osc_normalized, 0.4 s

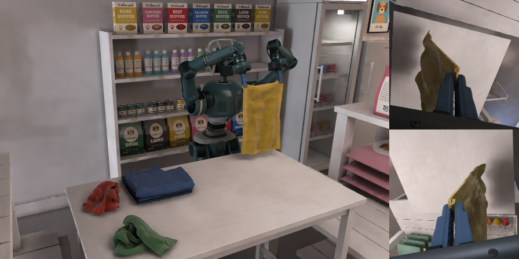R 395 -92 1343, 36 0 -93, -93 0 -36, 4. L 398 148 1347, 37 1 -93, 93 1 37, 4. Base. Camera 1912 -1158 1723, -84 43 -33, 45 89 1

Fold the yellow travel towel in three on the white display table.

[-0.470, 0.001, -0.042, 0.002, 0.179, -0.001, 1.00, -0.464, -0.010, -0.048, -0.004, 0.166, 0.005, 1.00, 0.000, 0.000, 0.000]
